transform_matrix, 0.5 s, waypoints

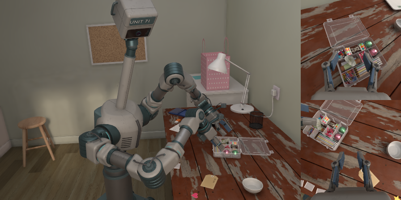R 555 141 119, 33 47 -82, 82 -57 1, 37. L 523 368 83, 74 -11 -66, -5 -99 10, 70. Base. Camera 916 -907 731, -55 77 -32, 83 56 -7
right matrix: 0.461 0.823 0.332 0.555 0.676 -0.569 0.469 0.141 0.574 0.008 -0.818 0.119; gripper: 0.037
left matrix: 0.667 -0.055 0.743 0.523 0.036 -0.994 -0.106 0.368 0.744 0.097 -0.661 0.083; gripper: 0.070
base: 0.000 0.000 0.000

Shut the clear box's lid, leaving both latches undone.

right matrix: 0.457 0.824 0.335 0.554 0.675 -0.566 0.473 0.141 0.579 0.010 -0.815 0.119
left matrix: 0.720 -0.044 0.693 0.526 0.103 -0.980 -0.170 0.374 0.686 0.194 -0.701 0.103
